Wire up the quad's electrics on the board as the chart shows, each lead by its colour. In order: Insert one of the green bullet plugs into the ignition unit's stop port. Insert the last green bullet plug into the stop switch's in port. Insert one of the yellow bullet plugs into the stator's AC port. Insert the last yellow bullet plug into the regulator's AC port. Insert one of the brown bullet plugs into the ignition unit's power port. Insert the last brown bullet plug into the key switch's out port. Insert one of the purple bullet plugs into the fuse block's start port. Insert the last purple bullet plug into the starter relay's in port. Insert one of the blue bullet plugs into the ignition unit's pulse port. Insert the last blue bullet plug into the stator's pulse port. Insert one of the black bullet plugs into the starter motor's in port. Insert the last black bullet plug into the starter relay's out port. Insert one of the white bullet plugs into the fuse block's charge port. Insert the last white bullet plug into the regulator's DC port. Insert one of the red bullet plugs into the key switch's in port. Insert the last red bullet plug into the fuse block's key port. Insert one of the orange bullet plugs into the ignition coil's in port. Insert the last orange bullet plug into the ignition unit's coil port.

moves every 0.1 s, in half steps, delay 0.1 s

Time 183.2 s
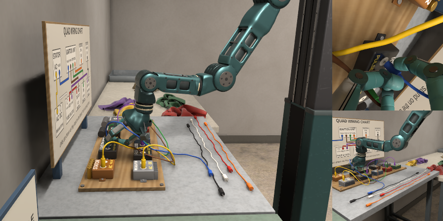C513 R456590504428569500431428501016t500515631i516509652m486508652e547536529

R499498501m499500501
R499488501t500499502i501500500m502499502
R496478501t500499502m503498502
R494476500t500500501m501499500
R493480498501500501500t500501497
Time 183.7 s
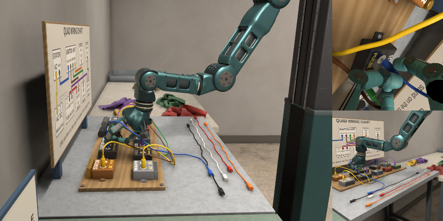C513 R456588504428569500431428501016t500513634i515509652m484509653e547536529

R494486500
R496492499500500503500
Rt500500499i500500501
R500500500
hold
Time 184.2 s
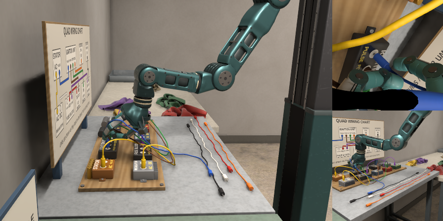C513 R455585504427568501432427501017t500514631i516509652m485509652e546536528

hold
Ri482490491m517490491
hold
Rt500500501
Ri482490489m517490490
Rt500500501i482490488m517490489
